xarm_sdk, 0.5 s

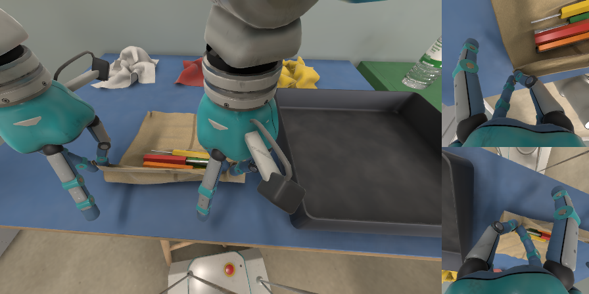R 275 -46 68, -1 0 -100, 62 78 -1, 0, tips 0 -4 123, 75 0 122, 0 10 123, -75 0 122. L 319 158 60, -1 0 -100, 25 -97 0, 0, tips 0 6 126, 76 0 122, 0 -7 128, -84 0 118. Base. Head -9 52. Camera 151 -11 278, 61 -9 -79, -15 -99 0
right.set_servo_cartesian([274.6, -46.2, 68.0, -179.7, -0.3, 141.5])
right.set_gripper_position(3)
right.move_thumb(0.0, -3.5, 123.1)
right.move_index(74.9, 0.0, 121.8)
right.move_middle(0.0, 10.2, 123.0)
right.move_ring(-75.0, 0.0, 121.8)
left.set_servo_cartesian([319.5, 158.5, 60.3, 179.9, 0.6, 14.4])
left.set_gripper_position(0)
left.move_thumb(0.0, 5.6, 125.8)
left.move_index(75.9, 0.0, 121.9)
left.move_middle(0.0, -6.6, 127.7)
left.move_ring(-83.9, 0.0, 118.3)
base.move(0.0, 0.0, 0.0)
head.move(-8.6, 51.7)

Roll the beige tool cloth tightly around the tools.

right.set_servo_cartesian([303.1, -52.3, 64.4, -179.9, 0.0, 144.5])
right.set_gripper_position(0)
right.move_thumb(0.0, 9.3, 114.6)
right.move_index(75.6, 0.0, 121.9)
right.move_middle(0.0, -10.6, 110.4)
right.move_ring(-75.7, 0.0, 121.9)
left.set_servo_cartesian([344.2, 153.8, 58.4, 180.1, 0.2, 13.0])
left.move_thumb(0.0, -14.8, 113.3)
left.move_index(76.1, 0.0, 121.9)
left.move_middle(0.0, 22.6, 109.4)
left.move_ring(-84.3, 0.0, 118.3)
base.move(0.1, 0.0, 0.0)
